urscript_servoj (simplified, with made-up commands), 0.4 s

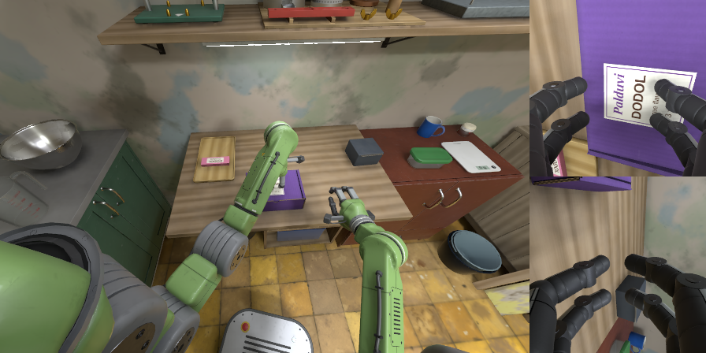R joints 3 -61 75 92 39 -53 -14, 527 -147 131, 86 26 -44, 42 13 90, 13, tips 18 -14 147, 18 14 147, -18 14 147, -18 -15 146. L joints -17 2 67 48 38 -130 77, 591 78 105, 27 8 -96, -92 -27 -28, 60, tips 18 41 147, 18 -36 147, -18 -36 147, -18 41 147. Torso joints 706. Base. Camera 105 15 688, 63 13 -77, 20 -98 0
right: servoj([0.0576, -1.0679, 1.3037, 1.5997, 0.6879, -0.9239, -0.2360])
right: rq_move(229)
right: set_thumb([0.018, -0.014, 0.147])
right: set_index([0.018, 0.014, 0.147])
right: set_middle([-0.018, 0.014, 0.147])
right: set_ring([-0.018, -0.015, 0.146])
left: servoj([-0.3038, 0.0324, 1.1753, 0.8396, 0.6555, -2.2614, 1.3478])
left: rq_move(133)
left: set_thumb([0.018, 0.041, 0.147])
left: set_index([0.018, -0.036, 0.147])
left: set_middle([-0.018, -0.036, 0.147])
left: set_ring([-0.018, 0.041, 0.147])
set_torso([0.706])
set_base([0.000, 0.000, 0.0000])

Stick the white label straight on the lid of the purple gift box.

right: servoj([0.0570, -1.0742, 1.3025, 1.6068, 0.6872, -0.9213, -0.2367])
right: set_thumb([0.018, -0.015, 0.147])
right: set_middle([-0.018, 0.015, 0.147])
right: set_ring([-0.018, -0.014, 0.146])
left: servoj([-0.2660, 0.2334, 1.0060, 0.7459, 0.5591, -2.1116, 1.2298])
left: rq_move(141)
left: set_thumb([0.018, 0.036, 0.147])
left: set_index([0.018, -0.035, 0.147])
left: set_ring([-0.018, 0.036, 0.147])
